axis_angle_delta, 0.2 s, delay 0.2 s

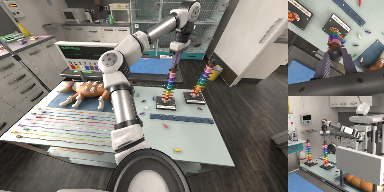R 763 -117 339, 0 0 -100, -78 62 0, 27. Base. Camera 249 8 607, 69 7 -72, 10 -100 0

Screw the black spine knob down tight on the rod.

position: 0.1 0.0 -0.1; rotation: 0.00 0.01 -1.00 49.0; gripper: 0.0
base: 0.0 0.0 0.0
